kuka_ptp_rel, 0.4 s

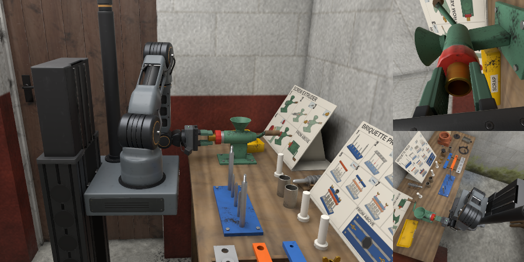R joints -78 40 140 -105 90 -91, 304 270 905, 100 4 0, 0 0 -100, 30. Torso joints 459. Base. Camera 213 -995 1366, 3 95 -32, 100 -3 1

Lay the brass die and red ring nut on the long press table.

PTP_REL {A1 -0.41, A2 0.12, A3 -0.03, A4 0.48, A5 0.17, A6 0.05}
GRIP(0.5)
